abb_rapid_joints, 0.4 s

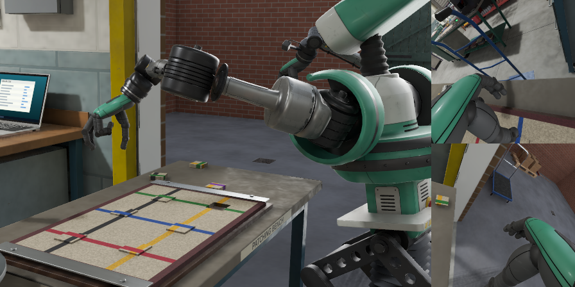R joints 108 73 -69 111 -110 93 -128, 522 -343 1076, 2 -1 -100, 95 -33 2, 96, tips 15 -12 123, 21 106 124, 4 106 125, -13 107 122, -28 104 102. L joints 130 51 -117 90 69 -84 87, 619 349 985, 1 2 -100, -64 -77 -2, 62, tips 15 -8 124, 24 -85 126, 7 -85 126, -9 -40 66, -21 -39 59. Torso joints 190. Base. Camera -411 1124 1248, 64 -74 -20, -76 -65 2
T_ROB_R: MoveAbsJ [107.6,73.2,-68.7,111.1,-109.9,93.1,-128.2], vmax, fine, tool0;
T_ROB_R: g_MoveTo 96.0;
T_ROB_R: Set_thumb [15.0,-12.0,123.1];
T_ROB_R: Set_index [21.1,105.7,124.2];
T_ROB_R: Set_middle [4.0,106.3,125.3];
T_ROB_R: Set_ring [-12.5,106.7,121.6];
T_ROB_R: Set_little [-28.1,104.4,102.2];
T_ROB_L: MoveAbsJ [129.8,51.4,-116.9,89.9,69.0,-83.7,87.2], vmax, fine, tool0;
T_ROB_L: g_MoveTo 61.8;
T_ROB_L: Set_thumb [15.4,-8.5,124.3];
T_ROB_L: Set_index [23.7,-85.0,125.6];
T_ROB_L: Set_middle [6.6,-85.5,125.7];
T_ROB_L: Set_ring [-9.4,-40.3,65.8];
T_ROB_L: Set_little [-21.5,-38.9,59.3];
Set_torso [189.8];
Set_base [0.0,0.0,0.0];

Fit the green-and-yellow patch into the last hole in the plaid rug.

T_ROB_R: MoveAbsJ [107.6,73.5,-68.7,111.1,-109.8,92.9,-128.3], vmax, fine, tool0;
T_ROB_L: MoveAbsJ [129.9,51.3,-116.9,90.0,69.0,-83.9,87.4], vmax, fine, tool0;
T_ROB_L: g_MoveTo 61.7;
T_ROB_L: Set_thumb [15.2,-8.0,124.1];
T_ROB_L: Set_index [23.7,-84.7,125.7];
T_ROB_L: Set_middle [6.6,-85.7,125.7];
T_ROB_L: Set_ring [-9.5,-40.3,65.1];
T_ROB_L: Set_little [-20.9,-39.0,58.7];
Set_base [-2.3,-16.3,4.1];
